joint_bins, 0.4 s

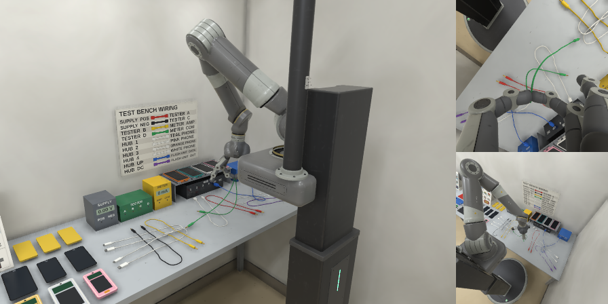R joints -45 46 -62 142 -87 -50 71, 395 -58 192, 5 5 -100, 76 65 7, 0, tips 0 -12 158, 30 94 176, 0 7 161, -30 100 175. Torso joints 878. Base. Camera -559 854 721, 71 -64 -30, -67 -74 1

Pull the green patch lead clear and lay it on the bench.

167 157 159 135 190 125 59 1 128 128 128 128 128 128 128 128 128 128 128 128 128 128 128 128
